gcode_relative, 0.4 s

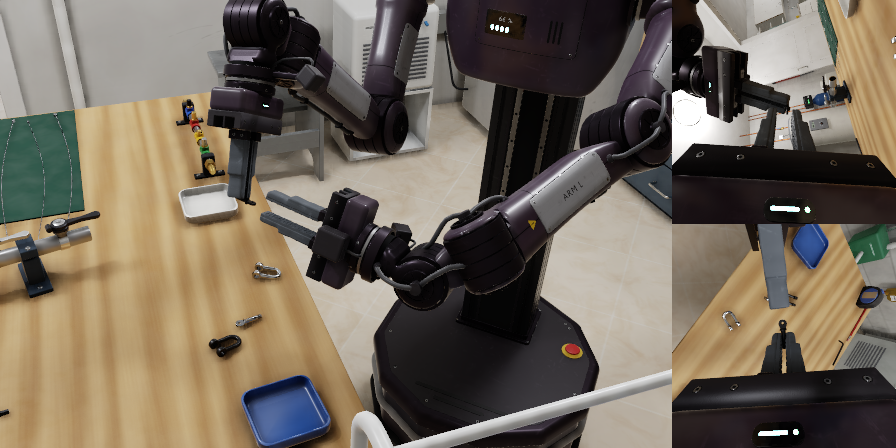R 618 -232 164, 50 13 -86, 86 1 50, 5. L 621 -179 151, -2 -99 14, 39 -14 -91, 18. Camera 1267 219 665, -73 -36 -58, -44 90 1

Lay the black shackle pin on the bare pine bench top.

T1 G91 G1 X36.6 Y-21.0 Z-36.3 A10.3 B14.9 C-18.4 S0.0
T2 G91 G1 X0.1 Y-0.7 Z0.2
